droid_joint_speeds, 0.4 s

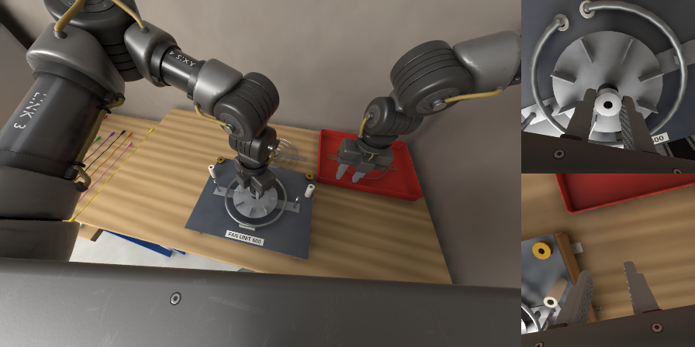R joints 120 34 -120 130 -65 11 13, 420 -236 161, 0 0 -100, -18 -98 0, 36. L joints 107 3 -103 123 -71 8 162, 374 32 130, 0 0 -100, -73 -68 0, 28. Torso joints 748. Base. Head 3 55. Camera 122 4 583, 57 3 -82, 5 -100 0

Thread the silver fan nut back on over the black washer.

[0.00, 0.00, 0.00, -0.01, 0.00, 0.00, -0.01, 0.67, -0.01, 0.02, -0.02, 0.00, 0.03, -0.03, -0.96, 0.78, 0.000, 0.000, 0.000, 0.000, 0.00, 0.00]
